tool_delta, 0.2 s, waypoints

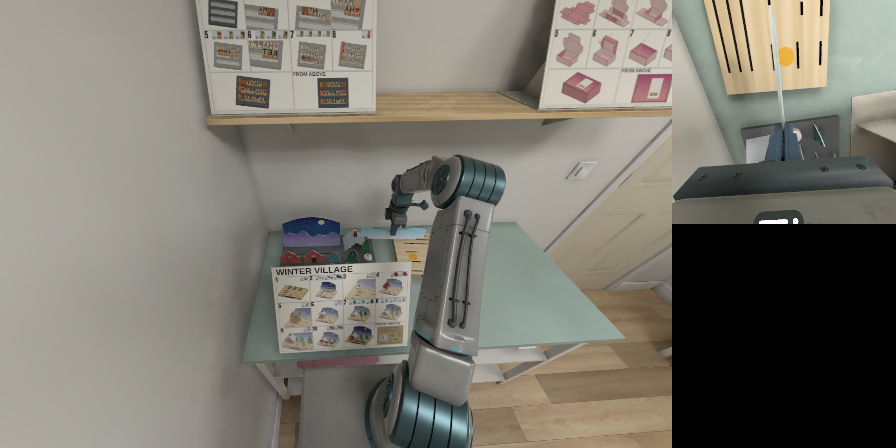R 231 643 642, 0 100 0, -3 0 -100, 2. Base. Head -3 43. Camera 810, 0 68 73, 100 0 0

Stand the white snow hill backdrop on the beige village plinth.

R556483501500501501498 B500500500
